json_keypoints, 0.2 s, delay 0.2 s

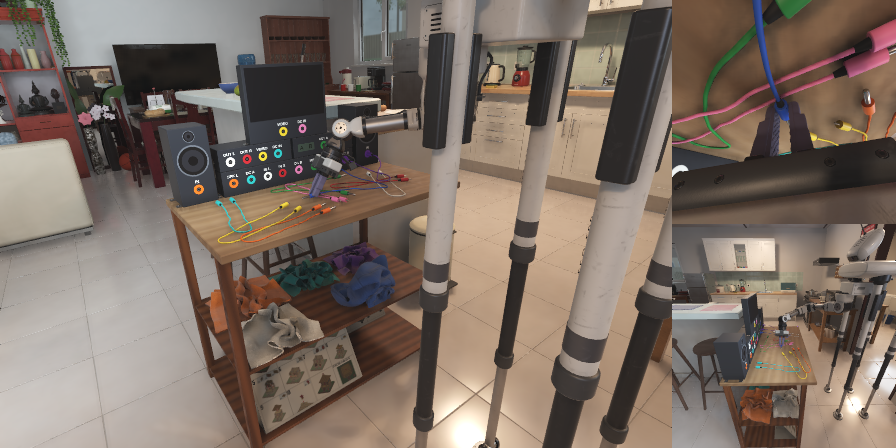R 723 63 820, 6 52 -85, -99 11 0, 13. Base. Camera -313 671 1209, 77 -51 -39, -57 -82 -5
{"arm": {"points": [715.6, 0.3, 922.4, 738.9, 60.8, 820.1, 706.4, 64.3, 820.0]}, "base": [0.0, 0.0, 0.000]}

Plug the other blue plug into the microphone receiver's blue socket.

{"arm": {"points": [714.9, -22.7, 958.7, 739.5, 35.8, 856.4, 720.0, 40.4, 856.3]}, "base": [0.1, 0.0, 0.000]}
